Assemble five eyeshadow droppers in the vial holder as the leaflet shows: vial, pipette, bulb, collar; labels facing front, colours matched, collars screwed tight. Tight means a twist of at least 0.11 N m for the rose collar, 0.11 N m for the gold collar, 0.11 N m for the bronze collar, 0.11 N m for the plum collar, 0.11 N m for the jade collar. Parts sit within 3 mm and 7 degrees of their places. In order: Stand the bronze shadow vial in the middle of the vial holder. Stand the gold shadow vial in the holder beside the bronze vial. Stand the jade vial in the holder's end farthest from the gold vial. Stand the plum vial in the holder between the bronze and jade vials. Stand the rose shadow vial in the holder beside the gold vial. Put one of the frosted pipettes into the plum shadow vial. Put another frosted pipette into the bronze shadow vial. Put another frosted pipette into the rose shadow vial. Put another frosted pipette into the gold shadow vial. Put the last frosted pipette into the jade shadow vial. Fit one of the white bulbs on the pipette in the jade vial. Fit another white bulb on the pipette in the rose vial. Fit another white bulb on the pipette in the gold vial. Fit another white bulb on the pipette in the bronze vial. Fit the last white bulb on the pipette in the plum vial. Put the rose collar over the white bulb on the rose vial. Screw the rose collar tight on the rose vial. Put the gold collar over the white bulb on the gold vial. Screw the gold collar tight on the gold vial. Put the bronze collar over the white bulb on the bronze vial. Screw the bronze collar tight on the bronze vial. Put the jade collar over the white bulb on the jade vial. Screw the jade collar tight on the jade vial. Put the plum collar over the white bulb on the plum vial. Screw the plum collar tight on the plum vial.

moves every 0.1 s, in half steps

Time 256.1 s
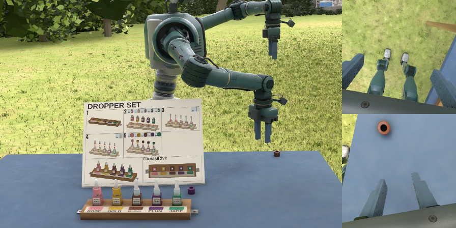C515 R583636646500600500558500419042e522563606 L611571743500600500492500400110e584520813

R578538568500444500500
R561544551500460500500
R541544533499472498500
R518534516500484497500
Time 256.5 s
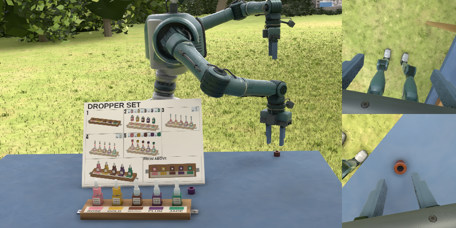C515 R596645657499600500581500441042e536573616 L611571743500600500492500400110e584520813

R506524508502492499500
R501512502
hold
hold
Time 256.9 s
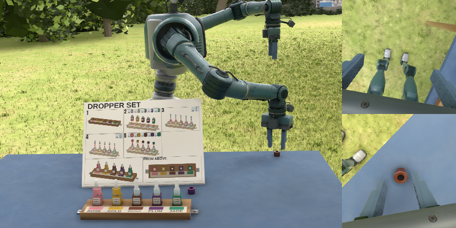C515 R597648658500600500583500444042e537574617 L611571743500600500492500400110e584520813

hold
R499512498
R497524497
R497528497
R500526497
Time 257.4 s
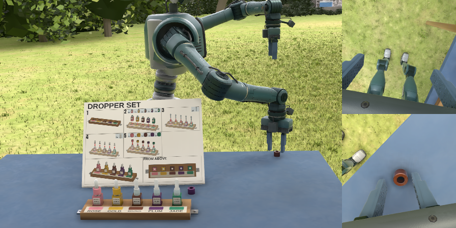C515 R597651658500600500583500444042e537576617 L611571743500600500492500400110e584520813

R502522499
R500516500
R500508500
hold
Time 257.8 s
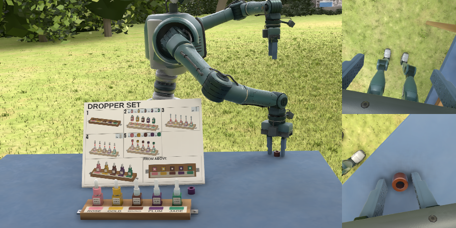C515 R597655658500600500583500444042e537577618 L611571743500600500492500400110e584520813

hold
R500500500500498500472
hold
hold
hold
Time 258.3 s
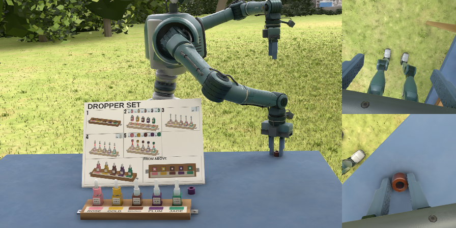C515 R597655658500600500583500445023e537577618 L611571743500600500492500400110e584520813

hold
hold
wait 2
R500482500
R496464498
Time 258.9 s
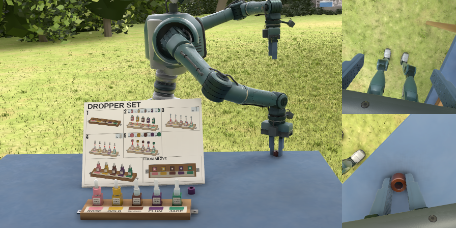C515 R597655658500600500583500445023e537576618 L611571743500600500492500400110e584520813

R487452488
R472452476
R451450457
R431452440500498500500
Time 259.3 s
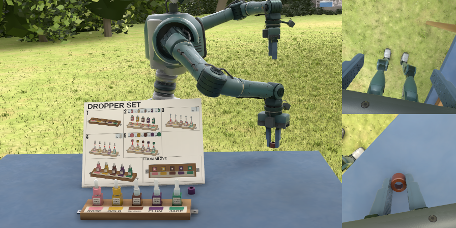C515 R591644653500600500583500445023e531570612 L611571743500600500492500400110e584520813

R414460426
R406468419500496500500
R404472416498494501500
R404474416500492503500
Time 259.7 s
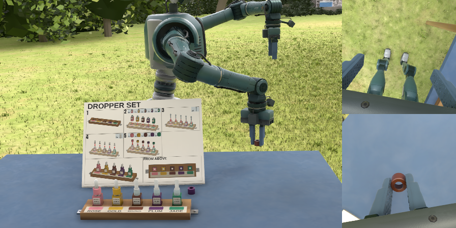C515 R572636636501600500585499447023e510554603 L611571743500600500492500400110e584520813

R404478416501492502500
R402478418500492500500
R401478416500490500500e418408514
R402478415500490500500
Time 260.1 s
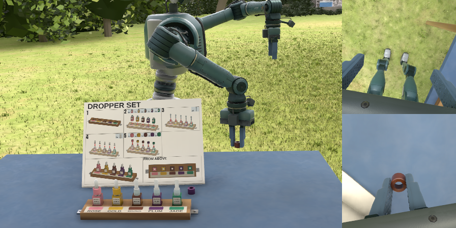C515 R552631619500600500588500453023e492533603 L611571743500600500492500400110e584520813

R402478415500490500500
R401480416500490503500
R401480416500490503500
R401480416498488501500
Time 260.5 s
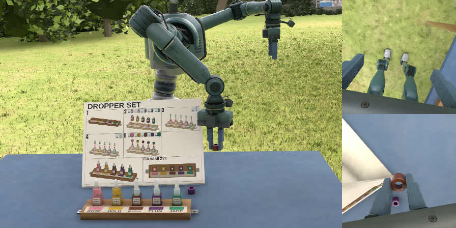C515 R534628604500600500591500458023e479518609 L611571743500600500492500400110e584520813

R401480416500488500500e449466532
R401480416500490500500e446484529
R399480417498490501500e448496528
R399482417498490501500
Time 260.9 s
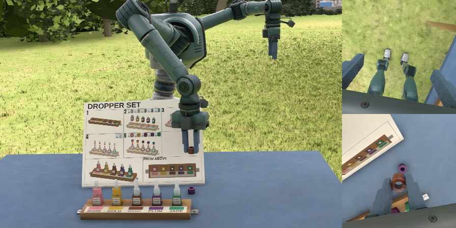C515 R513623586500600500593500464023e468514616 L611571743500600500492500400110e584520813

R399482420500490500500
R398482419500490500500
R398486419498490501500
R402492420500492503500
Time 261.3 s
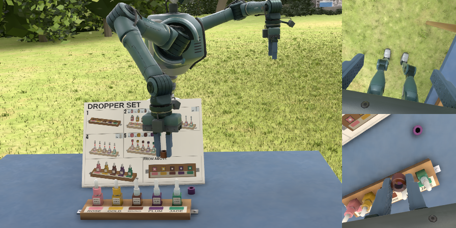C515 R491620569501600500596499471023e460518619 L611571743500600500492500400110e584520813

R408504428500494503500
R420516436500496500500
R443526454498496501500
R467532473
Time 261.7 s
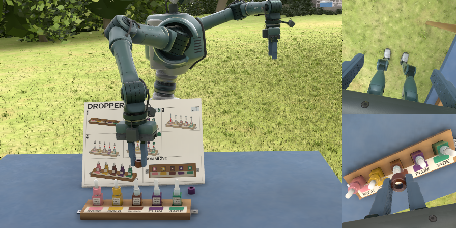C515 R472622554500600500597500475023e459527617 L611571743500600500492500400110e584520813

R484530487
R493522495
R499512498
hold
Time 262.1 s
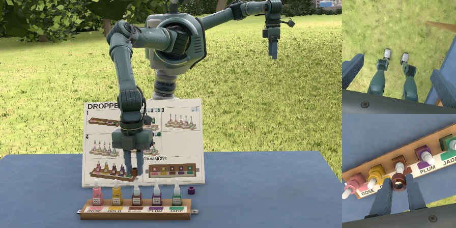C515 R470627553499600500597501475023e460531615 L611571743500600500492500400110e584520813

hold
hold
R500500500502500499500
R500502500
R500506500
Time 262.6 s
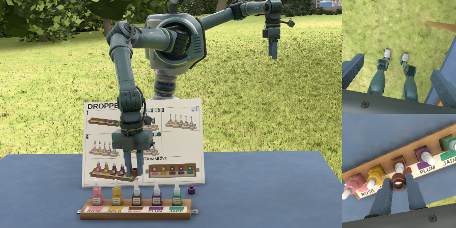C515 R470627553500600500597500475023e460532615 L611571743500600500492500400110e584520813

R502510499503500500500
R502510499
R502512499
R500512500
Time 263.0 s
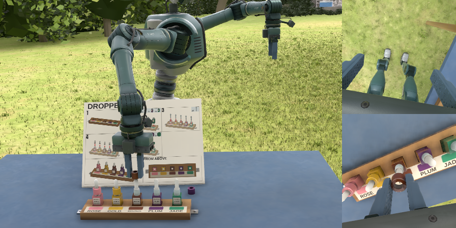C515 R470629552500600502597501475023e461533614 L611571743500600500492500400110e584520813

R500512500
R500512500
R500512500
R500512500
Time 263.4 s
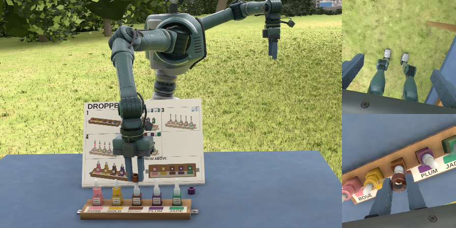C515 R470632552500600502597500476023e462535614 L611571743500600500492500400110e584520813

R498512501
R500512500
R500512500
R500512500
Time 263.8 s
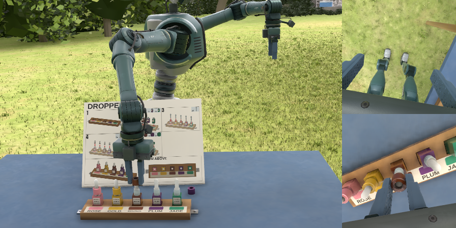C515 R470634552500600502597500476023e462537613 L611571743500600500492500400110e584520813

R500512500
R500512500
R500512500
R500512500
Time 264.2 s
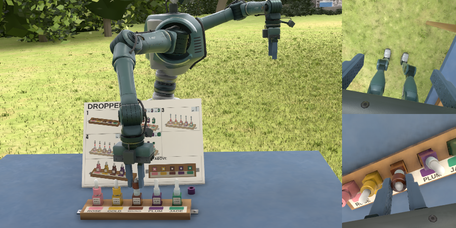C515 R470637552500600502597500476023e463538613 L611571743500600500492500400110e584520813

R500512500
R500512500
R500508500
R500504500
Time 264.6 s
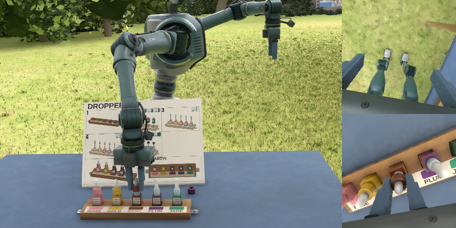C515 R470639552500600501597500475023e464540612 L611571743500600500492500400110e584520813

hold
hold
R500502500500548500500
R500502500500596500500
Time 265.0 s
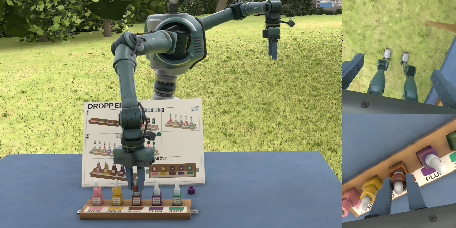C515 R470639552500600501593500464023e464540612 L611571743500600500492500400110e584520813

R500502500501618502500
R502502499501618502500e516492491
R502502499501620502500
R502502499500620500500
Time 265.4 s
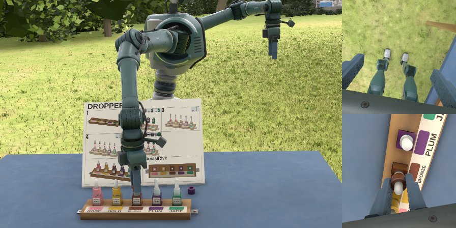C515 R470639553500600502523502403023e468537610 L611571743500600500492500400110e584520813

R502502499498620501500
R502502499498618501500
R503502500500620500500
R502502499500620500500
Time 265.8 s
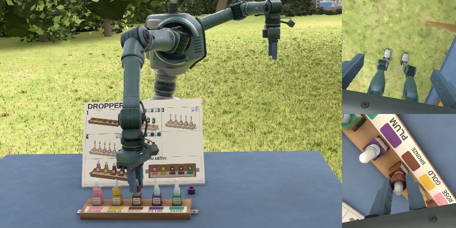C515 R470639553500600501441501419023e472535608 L611571743500600500492500400110e584520813

R502502499501620502500
R502502499501620502500
R502502499500620500500
R502502499498618501500
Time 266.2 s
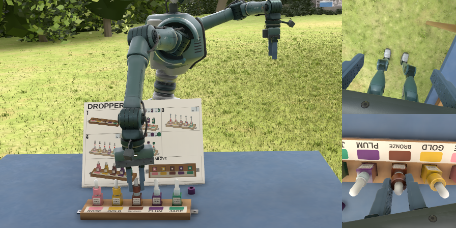C515 R470639553500600502402500481023e478533606 L611571743500600500492500400110e584520813

R502502499501618502500
R502502499501618502500e519500495
R502502499500620500500
R502504499500620500500
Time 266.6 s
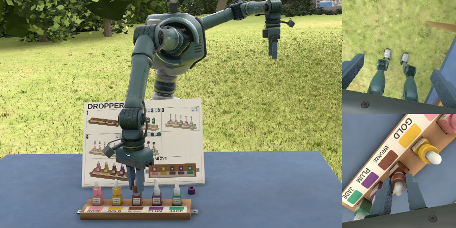C515 R470639553500600502429499571023e482533605 L611571743500600500492500400110e584520813

R502504499500620500500
R502504499501620502500
R502504499501620502500
R502504499500618500500
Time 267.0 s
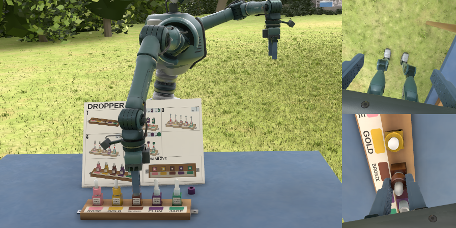C515 R470639553500600502508498600023e487533604 L611571743500600500492500400110e584520813

R503504500500618500500
R503504500500620500500
R503502500501620502500
R503502500500618500500
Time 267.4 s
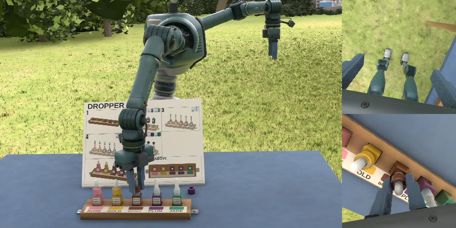C515 R470640553499600501574500567023e490533603 L611571743500600500492500400110e584520813

R503502500500618500500e503504497
R503502500502612499510
R503502500502572499508
R503502500502528499500
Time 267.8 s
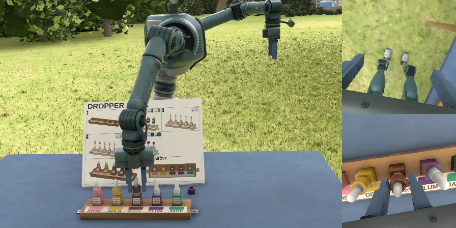C515 R470640552500600502600500499031e492534603 L611571743500600500492500400110e584520813

hold
hold
hold
R500500500499452498500
R500500500499404498500
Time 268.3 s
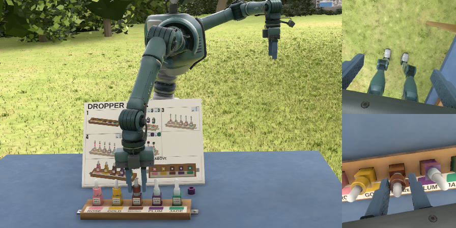C515 R470640553500600502599500510031e491534603 L611571743500600500492500400110e584520813

R500500500497382500500
R499500498497380500500
R497500500500380500500
R497498500500382500500e481498503
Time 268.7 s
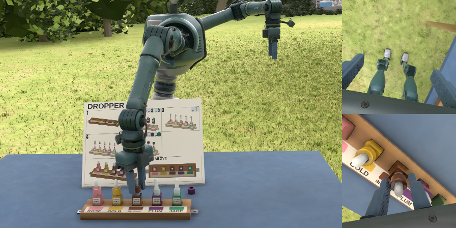C515 R470640553500600501557499582031e490534603 L611571743500600500492500400110e584520813

R498498501500382500500
R498500501499380498500
R498502501499380498500
R500500500499380498500
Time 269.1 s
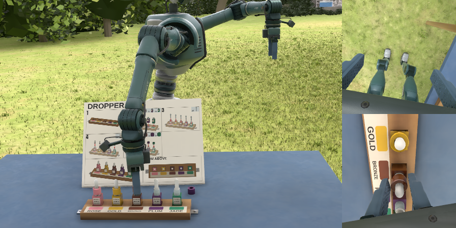C515 R470640553500600501485499599031e486533604 L611571743500600500492500400110e584520813

R500500500498382501500
R500500500498380501500e472498508
R500500500500380500500
R497500500500382500500
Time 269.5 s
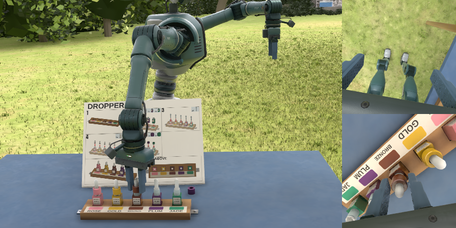C515 R470640553499600501415499553031e481533605 L611571743500600500492500400110e584520813

R497500500500382500500
R498500501500380500500
R500500500500380500500
R500500500499380498500
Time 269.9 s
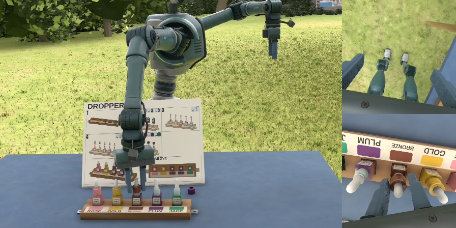C515 R470640553499600501409500459031e476534607 L611571743500600500492500400110e584520813

R500500500500382500500
R498500501500382500500
R500500500500380500500
R498500501500380500500
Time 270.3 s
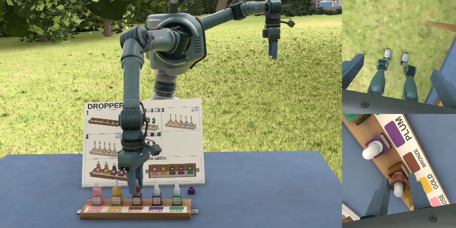C515 R470640553499600500472500404031e471535609 L611571743500600500492500400110e584520813

R498500501500382500500
R498500501500382500500
R500500500500380500500e472518513
R500500500500380500500
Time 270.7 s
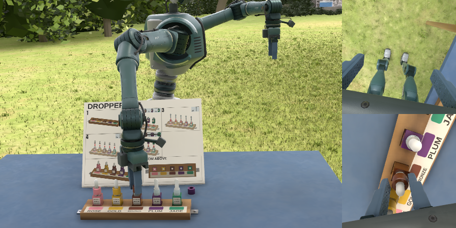C515 R470640553499600500554500416031e466538611 L611571743500600500492500400110e584520813

R500500500501382502500
R498500501501390502483
R500500500500428500500
R498500501500472500500
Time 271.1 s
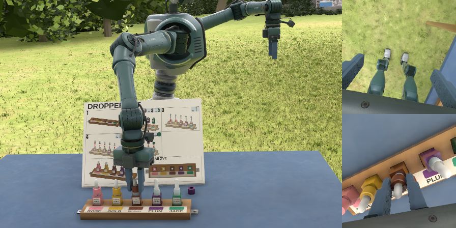C515 R470640553500600500596500474024e463540613 L611571743500600500492500400110e584520813

R497500500
hold
hold
R497500500500548500500
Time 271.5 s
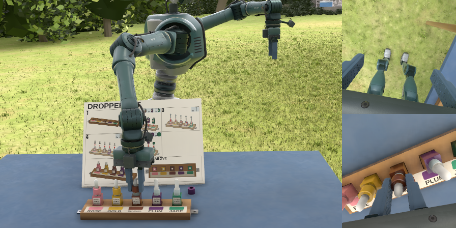C515 R470640553500600500596500473023e463541613 L611571743500600500492500400110e584520813

R497500500500596500500
R497500500498618501500
R497500500500622503500
R497500500500622503500
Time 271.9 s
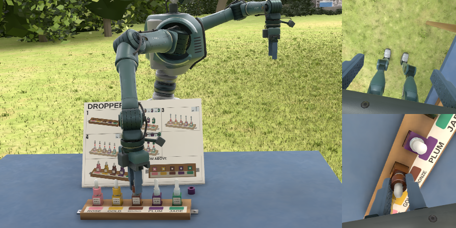C515 R470640553500600500544500410023e466538611 L611571743500600500492500400110e584520813

R499500498500620500500
R500500500500620500500
R500500500500620500500
R500500500498620501500
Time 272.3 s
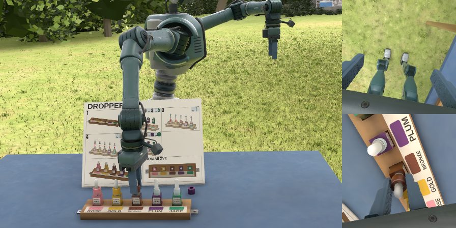C515 R470640553500600500461500408023e471535609 L611571743500600500492500400110e584520813

R499500498498620501500
R499500498500620500500
R499500498500620500500e519494495
R499500498498620501500
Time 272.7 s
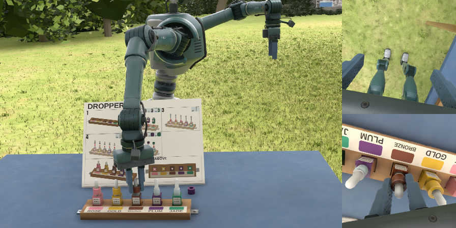C515 R470640553500600501404500471023e476534607 L611571743500600500492500400110e584520813

R499500498498618501500
R499500498498620501500
R499500498500620500500
R499500498500620500500
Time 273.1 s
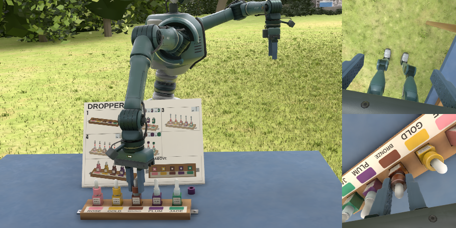C515 R470640553500600500416500554023e481533605 L611571743500600500492500400110e584520813

R499500498500620500500
R499500498500618503500
R500500500500618503500
R500502500500620500500
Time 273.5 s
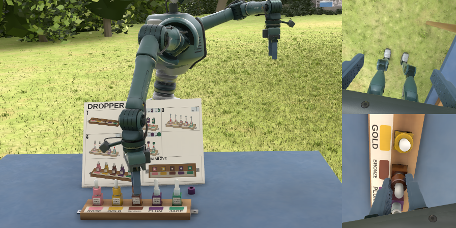C515 R470640553499600500476500597023e486532604 L611571743500600500492500400110e584520813

R500502500499620498500
R500500500500620500500e513502497
R500500500500618500500
R500500500500618500500
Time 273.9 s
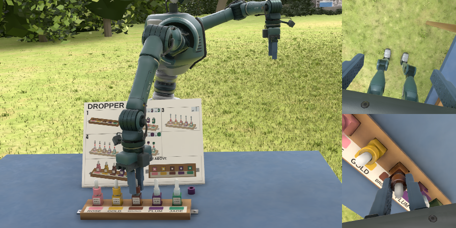C515 R470641553499600500558501582023e489533603 L611571743500600500492500400110e584520813

R500500500500620500500
R500500500499620498500
R500500500499612498510
R500500500500572500508
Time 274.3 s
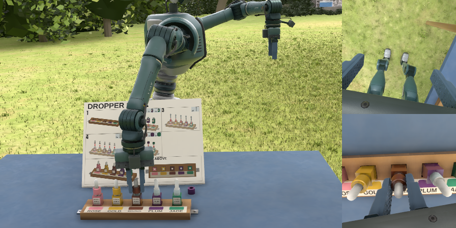C515 R469641553499600500600501504028e492534603 L611571743500600500492500400110e584520813

R500500500500528500500
hold
hold
hold
R500500500500452500500
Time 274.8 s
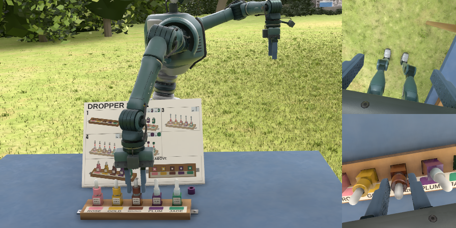C515 R470641553499600500600501499031e492534603 L611571743500600500492500400110e584520813

R500500500500404500500e486498502
R500500500501382502500
R500500500501380502500
R499500498501380502500
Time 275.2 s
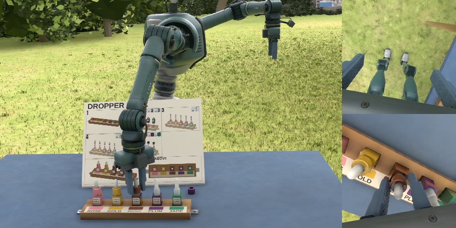C515 R470641553499600500580501559031e490533603 L611571743500600500492500400110e584520813

R499500498500380500500
R500500500500380500500e478496505
R498500501500380500500
R500500500500382500500
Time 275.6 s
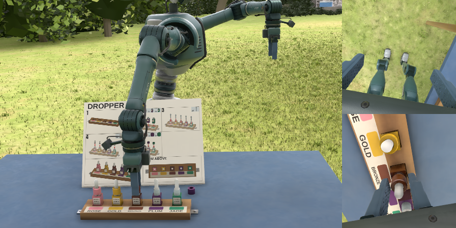C515 R470641553499600500496500600031e486533604 L611571743500600500492500400110e584520813

R499500498498382501500
R500500500498380501500
R498500501501380502500
R498500501501382502500
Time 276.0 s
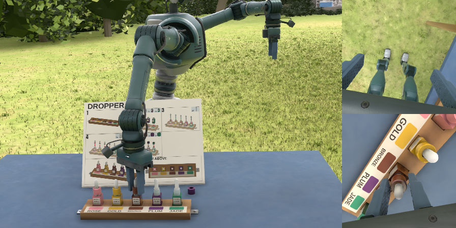C515 R470641553499600500421499562031e483533605 L611571743500600500492500400110e584520813

R500498500500380500500e470502507
R500500500500380500500
R500500500500380500500
R500500500500382500500
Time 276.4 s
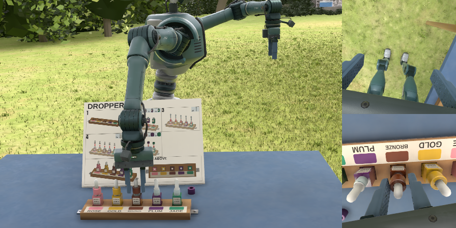C515 R470641553499600500402499480031e477533606 L611571743500600500492500400110e584520813

R498500501501382502500
R498500501501380502500
R500500500500380500500
R499500498500382500500
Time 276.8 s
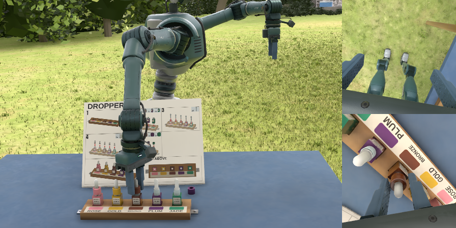C515 R469641553499600500451500413031e472535608 L611571743500600500492500400110e584520813

R500500500500382500500
R500500500500380500500
R500500500500380500500
R500500500501382502500
